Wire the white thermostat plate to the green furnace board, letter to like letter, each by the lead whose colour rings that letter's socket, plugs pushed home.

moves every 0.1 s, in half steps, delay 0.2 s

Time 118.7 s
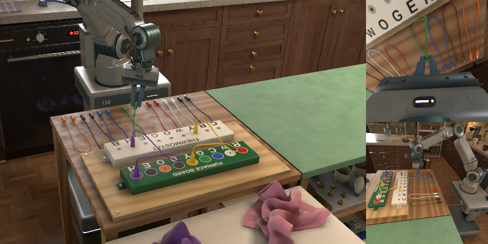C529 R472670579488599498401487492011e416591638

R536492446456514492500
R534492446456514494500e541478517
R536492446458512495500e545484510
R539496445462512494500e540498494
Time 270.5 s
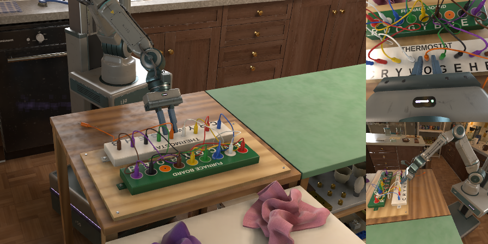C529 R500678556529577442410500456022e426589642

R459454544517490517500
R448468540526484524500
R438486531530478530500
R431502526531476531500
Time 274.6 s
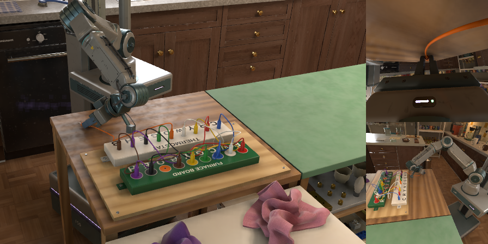C529 R429690582429564530461500408011e420612624

R514434493482512490500
R525438489473518485500e500454534
R540446483468522482500e506460531
R552458478467524480500
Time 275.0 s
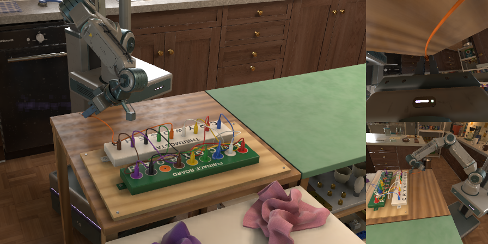C529 R431679581434570528456494410011e419607627

R557470475467524480500
R561478473467524483500
R561482473467524483500
R563484471467522480500
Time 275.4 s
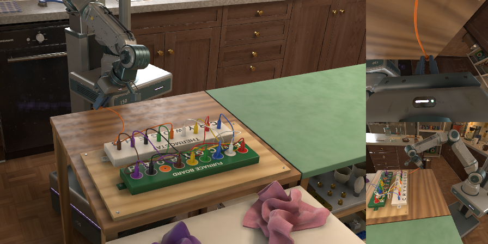C529 R442671576449584519439481423011e420600633

R561482473467522480500
R564482473466524482500
R564482473466524482500
R563482471466522482500
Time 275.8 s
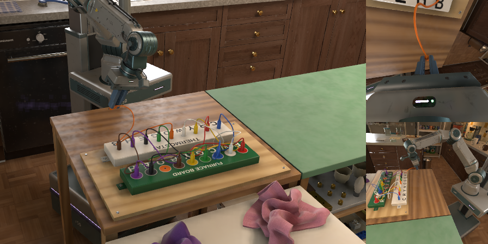C529 R458666570465594502422473444011e423597635

R563482471467522480500
R563484471467524480500
R561482473466524482500e520478517
R561482473466522482500e524476518
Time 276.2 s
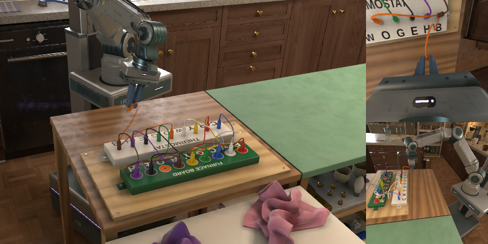C529 R470663564476596486411473463011e426594637

R564482473466522482500
R561482470466524482500
R561482467466524482500
R556484461465522479500
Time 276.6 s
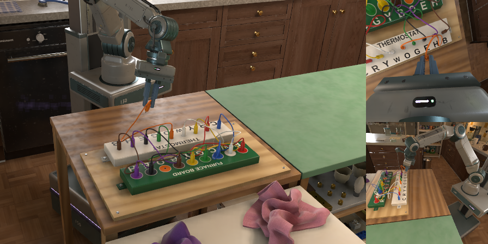C529 R484659558485593465403479485011e431590640

R548488451467522480500
R537490440467522483500
R526494428470520486500
R516498409479514488500e518546453
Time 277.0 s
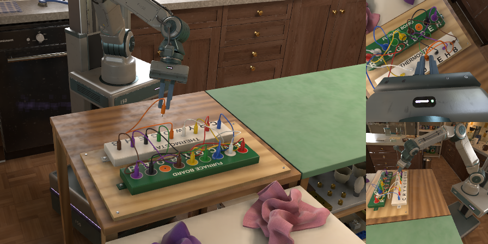C529 R495656549490583446401492506011e437589640

R508502390e521574431
R506508377e537590424
R508512377e550606424
R506532399499500502500e549604437
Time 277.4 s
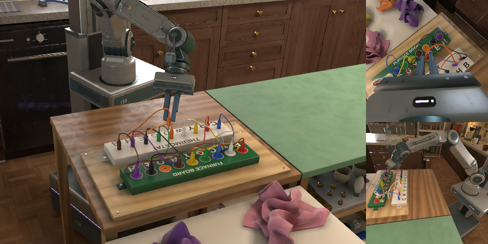C529 R499656528491577437401500515011e443599630

R500562428
R498572465
R493566499
R488548521
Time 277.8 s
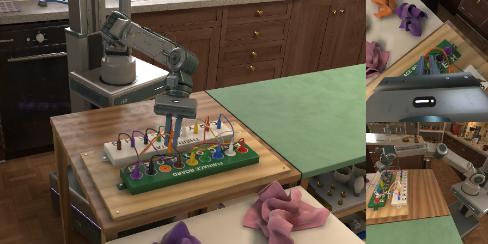C529 R500665508490577437401500515011e453620617

R485524527500500500500
R489510522
hold
R497500503
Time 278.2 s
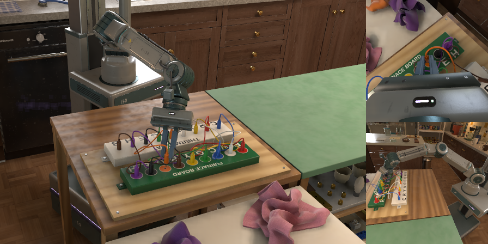C529 R498674513490576436401500515011e447619617

hold
hold
hold
R505500488
R509500479
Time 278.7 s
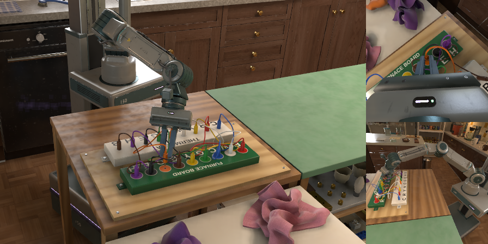C529 R497674513490577437401500515011e447618617

R509504479
R506506487
R499504502
R496504515
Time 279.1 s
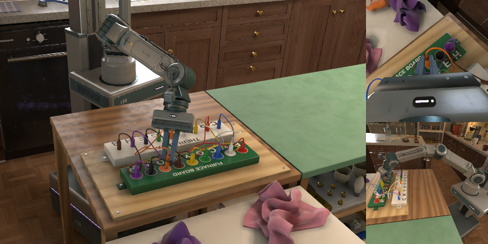C529 R499674510490577437401500515011e450622616

R492500519
R493500518
R497500510
R499500504
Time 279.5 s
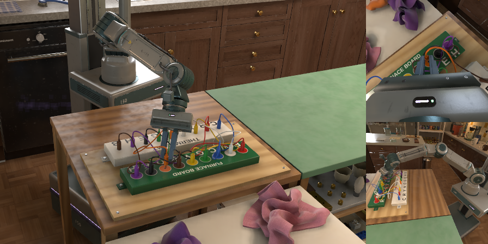C529 R498675512490576436401500515011e448620616

hold
hold
hold
R500478500
R501456498
